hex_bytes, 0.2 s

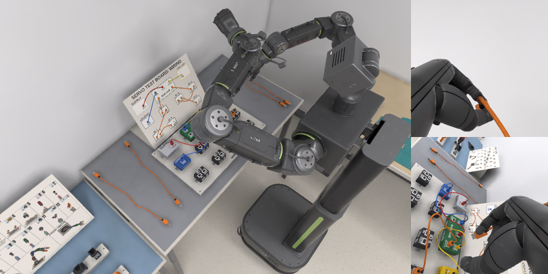R 167 953 921, -17 98 9, -86 -10 -50, 22, tips 13 15 105, 13 63 106, 5 37 62, -8 33 55, -18 33 50. L 48 645 927, -27 52 81, 44 82 -38, 2, tips 13 -29 105, 13 -49 106, 6 -38 53, -9 -36 47, -18 -35 43. Base. Camera 2067, -1 84 55, 100 2 0

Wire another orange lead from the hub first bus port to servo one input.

7737FE8347FA8CD990BA28008008008008008008008008008008008008008008007FB7FF802800800800FE2800800800800800800800800800800800800800800800800800800
